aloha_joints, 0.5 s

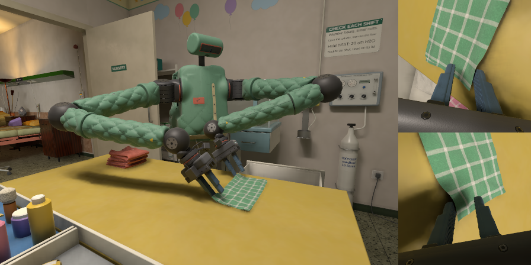R joints 72 53 -89 114 74 -44 -72, 740 -121 851, 29 55 -78, 62 52 59, 28. L joints 90 21 -114 128 52 -103 72, 580 22 850, 52 35 -78, -45 -67 -60, 28. Torso joints 655. Base. Camera 1330 -298 1143, -97 20 -16, 21 98 -2
[1.565, 0.369, -1.991, 2.234, 0.901, -1.803, 1.265, 0.25, 1.255, 0.928, -1.548, 1.996, 1.296, -0.766, -1.261, 0.25, 0.655, 0.000, 0.000, 0.000]

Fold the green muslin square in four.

[1.592, 0.368, -1.946, 2.264, 0.965, -1.794, 1.268, 0.28, 1.290, 0.955, -1.533, 2.029, 1.348, -0.836, -1.268, 0.28, 0.653, 0.000, 0.000, 0.000]
